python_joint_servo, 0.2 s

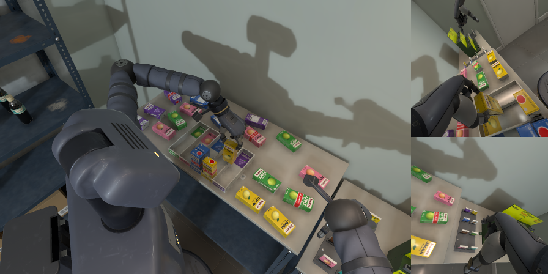R joints 112 45 -104 114 70 -69 69, 543 -141 207, 0 0 -100, 99 11 0, 72, tips 15 -12 123, 16 105 124, 6 44 74, -10 40 66, -21 39 60. L joints 104 81 -104 124 103 -52 -20, 427 256 145, 1 0 -100, -53 85 -1, 27, tips 15 -17 124, 15 -74 126, 6 -44 65, -10 -41 58, -21 -41 52. Torso joints 717. Camera 120 -241 877, 24 59 -77, 92 -39 -1
right.servo_j([1.947, 0.787, -1.820, 1.997, 1.223, -1.198, 1.201])
right.gripper.move(0.072)
right.move_thumb(0.015, -0.012, 0.123)
right.move_index(0.016, 0.105, 0.124)
right.move_middle(0.006, 0.044, 0.074)
right.move_ring(-0.010, 0.040, 0.066)
right.move_little(-0.021, 0.039, 0.060)
left.servo_j([1.809, 1.410, -1.823, 2.156, 1.796, -0.908, -0.348])
left.gripper.move(0.027)
left.move_thumb(0.015, -0.017, 0.124)
left.move_index(0.015, -0.074, 0.126)
left.move_middle(0.006, -0.044, 0.065)
left.move_ring(-0.010, -0.041, 0.058)
left.move_little(-0.021, -0.041, 0.052)
torso.move(0.717)

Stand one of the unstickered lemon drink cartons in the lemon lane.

right.servo_j([1.946, 0.787, -1.820, 1.997, 1.221, -1.198, 1.201])
right.move_index(0.016, 0.106, 0.124)
right.move_middle(0.006, 0.043, 0.075)
right.move_ring(-0.011, 0.040, 0.067)
right.move_little(-0.020, 0.038, 0.060)
left.servo_j([1.795, 1.496, -1.806, 2.227, 1.843, -0.956, -0.451])
left.gripper.move(0.012)
left.move_thumb(0.015, -0.025, 0.123)
left.move_index(0.015, -0.068, 0.125)
left.move_ring(-0.011, -0.042, 0.058)
